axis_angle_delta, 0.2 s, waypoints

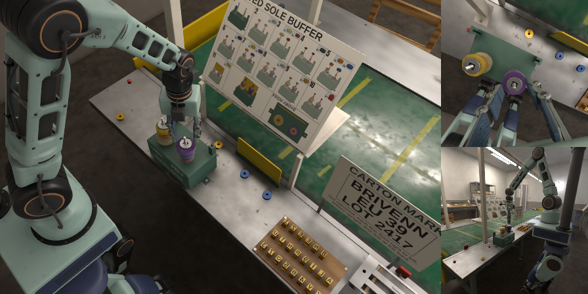R 403 11 206, 1 0 -100, 65 -76 0, 49. Base. Camera 36 -508 1060, 40 41 -82, 72 -70 0

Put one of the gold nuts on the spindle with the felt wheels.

position: 2.0 0.2 1.6; rotation: 0.09 -0.09 -0.99 4.0; gripper: 4.3
base: 0.0 0.0 0.0
